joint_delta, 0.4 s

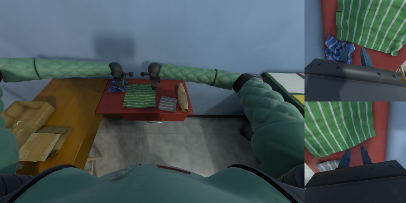R joints 71 32 -86 108 56 -84 -13, 748 -9 855, 29 3 -96, 96 -1 29, 32. L joints 89 51 -108 114 65 -64 -22, 749 224 856, 29 -4 -96, -96 2 -29, 32. Torso joints 683. Base. Head 0 52. Camera 140 2 1435, 61 0 -79, 0 -100 0

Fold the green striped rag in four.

R508445516336614491383504 L497426504344655465374503 T499 B500500500 E501500
